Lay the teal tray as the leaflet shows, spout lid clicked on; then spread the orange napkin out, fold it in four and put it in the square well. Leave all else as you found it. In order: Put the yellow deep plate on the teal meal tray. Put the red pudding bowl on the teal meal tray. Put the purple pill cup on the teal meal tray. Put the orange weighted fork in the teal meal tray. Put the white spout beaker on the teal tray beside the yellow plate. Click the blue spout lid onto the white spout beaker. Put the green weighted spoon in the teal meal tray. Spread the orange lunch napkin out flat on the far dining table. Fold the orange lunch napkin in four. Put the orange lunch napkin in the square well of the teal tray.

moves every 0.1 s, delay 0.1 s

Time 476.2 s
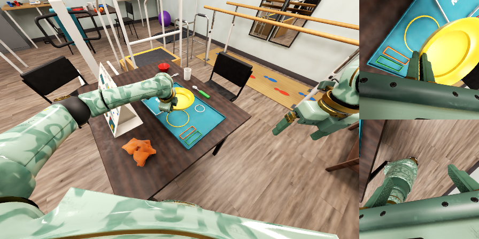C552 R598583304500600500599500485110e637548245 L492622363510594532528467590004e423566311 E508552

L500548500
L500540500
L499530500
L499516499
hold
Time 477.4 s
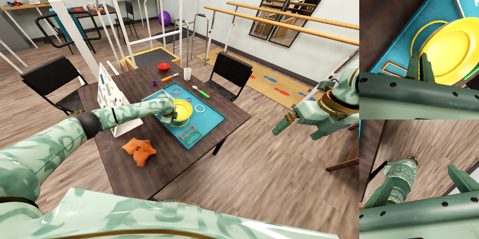C552 R598583304500600500599500485110e637548245 L492644363510594532529466590004e427576307 E508552

L500521498
L499517499
L500513499
L500511500
L500510500500500500518
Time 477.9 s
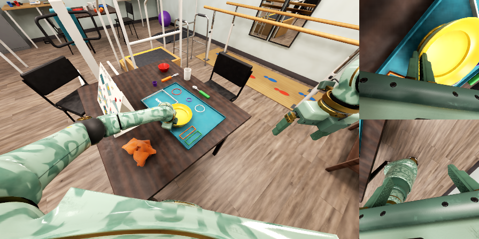C552 R598583304500600500599500485110e637548245 L492653362510594534528465589004e430579305 E508552

hold
L500501499
hold
hold
hold
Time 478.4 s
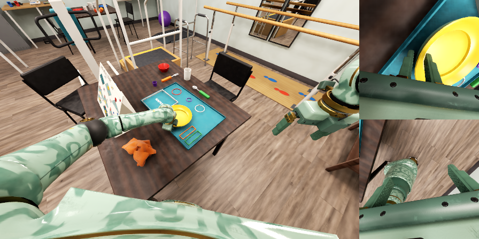C552 R598583304500600500599500485110e637548245 L492656362510594533528465589022e430580305 E508552

R491500508500498500500 L498488496
R482501518500497500500 L496476491
R473501528500495500500 L492470485500502501500
R467502534500494500500 L486470479499504501500
R464502536500493500500 L476475471497508501500
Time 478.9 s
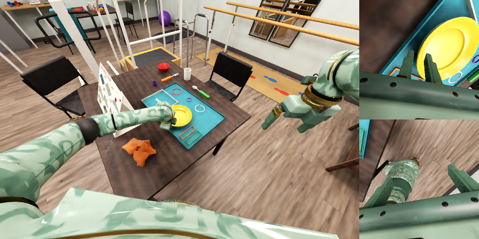C552 R588584314500600499600500492110e630551259 L489645356511594533531465589022e421577304 E508552

R463502537501493500500 L467482465496512501503
R463501537501493500500 L462486460495515502500
R463501537501493500500 L460487459495516503500
R464502537501493500500 L460488459495515503500
R466503535501493500500 L461488460496515503500
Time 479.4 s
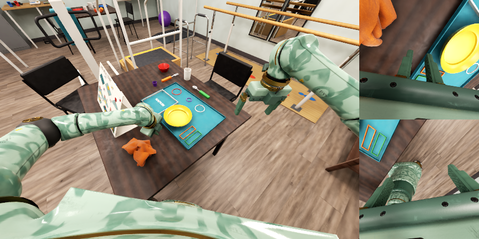C552 R569585333500600499600500504110e614552280 L471637337514596523552473581025e398569296 E508552

R470502530501494500500 L460488459496515503500
R477501522501495500500 L461488460495514503503
R488500513 L466489465496513503500
R496500505 L474491472497510502500
L486496484498506502500
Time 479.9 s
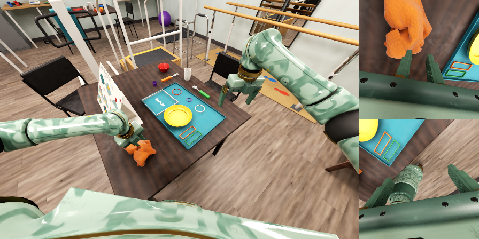C552 R560586343501600499599499511110e603553289 L454631320515598515570479569028e383560285 E508552

L495499494
hold
hold
R500499499
B501498501
B503495502
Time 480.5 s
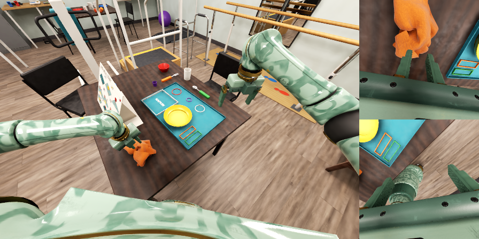C552 R560586343500600500599500511110e603553289 L451631317514598513572481567028e380557282 E508552

L500499500 B505492503
B507489504
B510485506
B512481507
B514478508
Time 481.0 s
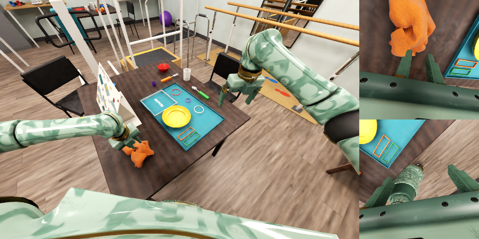C552 R560586343501600500599499511110e604553290 L451631318514598513572481567028e381557283 E508552

B516475509
B518472511
B519469512
B521467513
B523465514
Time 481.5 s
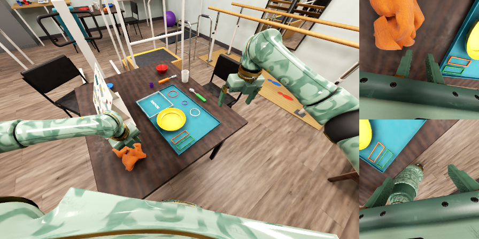C552 R560586343500600500599500511110e604553290 L451631317514598513572481567028e381557283 E508552

B525461515
B526460516
B527458517
B528456517
B529454518
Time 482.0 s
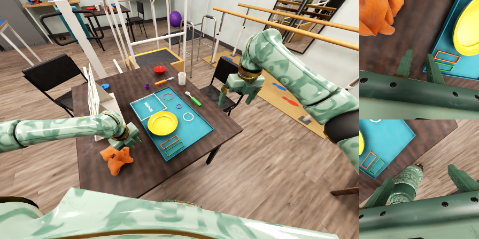C552 R560586343500600500599500511110e605553291 L451631317514598513572481567028e382557283 E508552

B530453518
B531452518
B532451519
B532451520
B532451519
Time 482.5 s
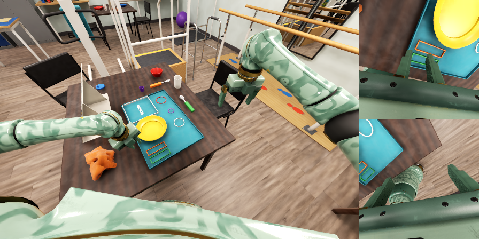C552 R560586343500600500599500511110e603553289 L451631318514598513572481567028e380557282 E508552

B532451519
B532450519
B532451519
B531452519
B530453519
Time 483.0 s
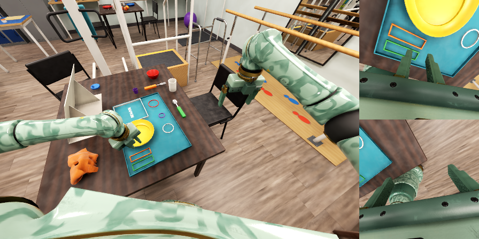C552 R559586343500600500599500511110e605553291 L451631318514598513572481567028e382557283 E508552

B529454518
B529455517
B528457517
B527459516
B525461515
